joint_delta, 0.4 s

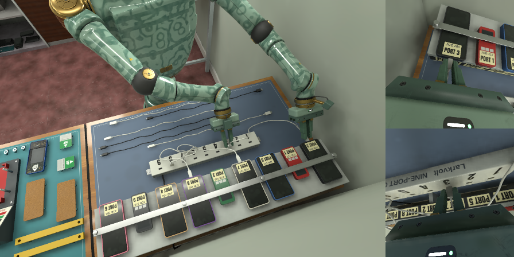R joints 71 -16 -110 53 54 -85 130, 546 91 57, 71 -14 -70, 19 98 0, 15. L joints 50 35 -35 64 63 -57 -165, 681 350 129, 69 -13 -71, -18 -98 0, 11. Torso joints 389. Base. Camera 781 -194 832, -42 21 -88, 47 88 -1

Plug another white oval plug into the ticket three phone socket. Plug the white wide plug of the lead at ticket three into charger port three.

R489492500462503540467485 L518479499454500527467490 T499 B500500500
